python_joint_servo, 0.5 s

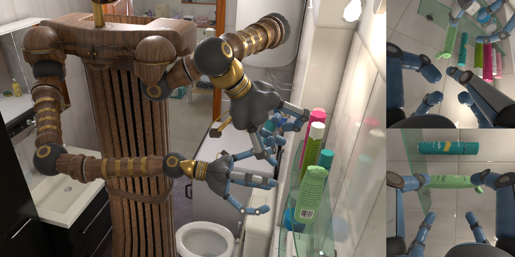R joints -29 69 -79 78 12 -14 99, 363 697 107, -3 100 -5, 70 6 71, 111, tips 0 -66 179, 65 0 179, 0 65 179, -66 0 179. L joints 100 118 -74 114 -91 115 -89, 392 713 284, -23 59 -77, -23 -81 -54, 14, tips 0 0 178, 34 0 132, 0 -34 132, -34 0 132. Torso joints 789. Camera 1080 697 713, -82 -26 -52, -30 96 0
right.servo_j([-0.510, 1.202, -1.373, 1.355, 0.213, -0.250, 1.728])
right.gripper.move(0.111)
right.move_thumb(0.000, -0.066, 0.179)
right.move_index(0.065, 0.000, 0.179)
right.move_middle(0.000, 0.065, 0.179)
right.move_ring(-0.066, 0.000, 0.179)
left.servo_j([1.751, 2.055, -1.294, 1.984, -1.594, 2.014, -1.559])
left.gripper.move(0.014)
left.move_thumb(0.000, 0.000, 0.178)
left.move_index(0.034, 0.000, 0.132)
left.move_middle(0.000, -0.034, 0.132)
left.move_ring(-0.034, 0.000, 0.132)
torso.move(0.789)

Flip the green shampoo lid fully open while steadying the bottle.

right.servo_j([-0.495, 1.202, -1.380, 1.370, 0.219, -0.248, 1.725])
right.gripper.move(0.112)
right.move_index(0.066, 0.000, 0.179)
left.servo_j([1.750, 2.055, -1.294, 1.985, -1.593, 2.015, -1.558])
left.move_thumb(0.000, 0.000, 0.179)
left.move_middle(0.000, -0.033, 0.133)
